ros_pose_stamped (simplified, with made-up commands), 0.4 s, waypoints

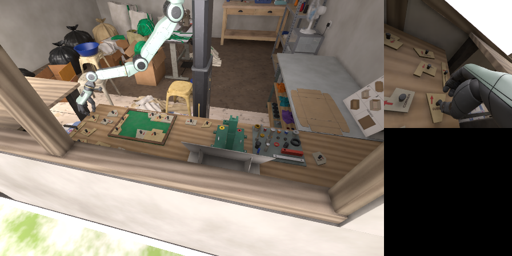R 633 474 75, 0 0 -100, 49 87 0, 25, tips 19 34 148, 31 78 150, 8 78 150, -13 48 80. Base. Camera -362 1271 886, 19 -69 -70, -97 -24 -2
pose: {position: {x: 0.6334, y: 0.4736, z: 0.0750}, orientation: {x: -0.253, y: -0.968, z: 0.001, w: 0.002}}
gripper: {position: 0.0247}
thumb: {thumb_x: 0.0193, thumb_y: 0.0345, thumb_z: 0.1485}
index: {index_x: 0.0308, index_y: 0.0784, index_z: 0.1496}
middle: {middle_x: 0.0079, middle_y: 0.0780, middle_z: 0.1499}
ring: {ring_x: -0.0134, ring_y: 0.0485, ring_z: 0.0796}
base: {forward: 0.0000, left: 0.0000, turn_left: 0.000}

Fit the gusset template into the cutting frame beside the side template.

pose: {position: {x: 0.6338, y: 0.4724, z: 0.0586}, orientation: {x: -0.253, y: -0.967, z: 0.000, w: -0.002}}
gripper: {position: 0.0225}
thumb: {thumb_x: 0.0193, thumb_y: 0.0355, thumb_z: 0.1485}
index: {index_x: 0.0308, index_y: 0.0794, index_z: 0.1496}
middle: {middle_x: 0.0079, middle_y: 0.0770, middle_z: 0.1499}
ring: {ring_x: -0.0135, ring_y: 0.0481, ring_z: 0.0792}
base: {forward: 0.0002, left: 0.0000, turn_left: 0.000}
